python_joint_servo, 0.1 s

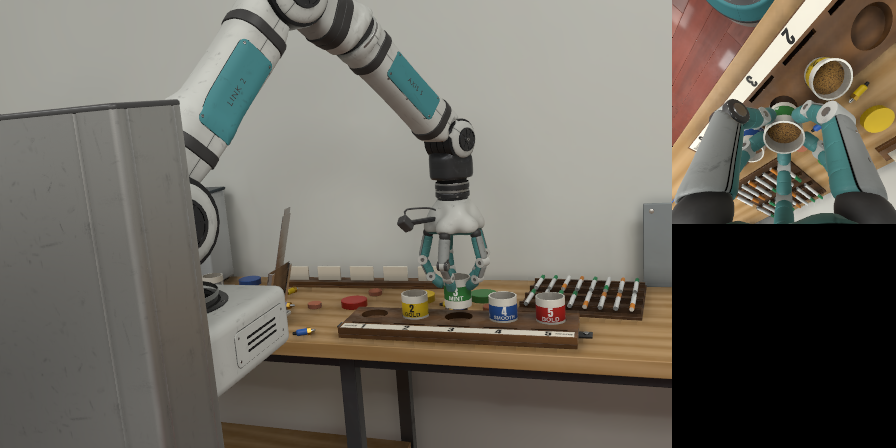R joints 27 33 98 0 50 -18, 559 -248 89, 0 1 -100, 99 -15 0, 42, tips 0 -29 146, 27 -9 146, 17 23 146, -17 23 146, -27 -9 146. Torso joints 683. Base. Camera -591 -510 427, 91 38 -18, 37 -92 -9
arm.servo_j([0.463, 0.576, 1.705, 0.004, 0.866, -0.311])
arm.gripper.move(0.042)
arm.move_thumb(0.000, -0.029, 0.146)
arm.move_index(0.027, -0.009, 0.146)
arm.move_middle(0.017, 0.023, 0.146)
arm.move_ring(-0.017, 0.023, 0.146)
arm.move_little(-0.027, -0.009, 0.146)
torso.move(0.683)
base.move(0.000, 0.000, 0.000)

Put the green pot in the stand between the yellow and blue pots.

arm.servo_j([0.463, 0.589, 1.710, 0.001, 0.845, -0.310])
arm.gripper.move(0.027)
arm.move_thumb(0.000, -0.015, 0.140)
arm.move_index(0.008, -0.002, 0.136)
arm.move_middle(0.004, 0.006, 0.135)
arm.move_ring(-0.005, 0.006, 0.135)
arm.move_little(-0.007, -0.001, 0.136)
